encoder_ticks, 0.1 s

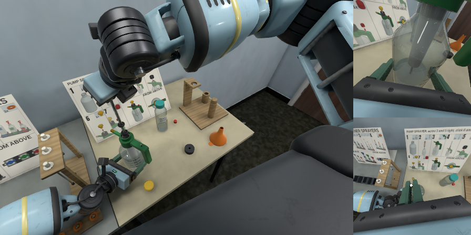R joints 132 25 -99 115 -108 64 69, 496 0 1131, 56 30 -77, 49 -87 1, 6. L joints 80 31 -112 96 -47 -27 -62, 494 3 804, 59 -72 -36, -77 -63 1, 91. Torso joints 466. Base. Head -24 47. Camera 147 -33 1383, 62 -28 -74, -41 -91 0
3545,2334,920,3354,818,2779,2829,6,2963,2400,768,3139,1512,1736,1339,91,466,0,0,2048,1773,2588

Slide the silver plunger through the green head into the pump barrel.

3529,2334,911,3359,794,2773,2840,0,2963,2400,768,3139,1513,1736,1338,84,466,0,0,2048,1774,2588
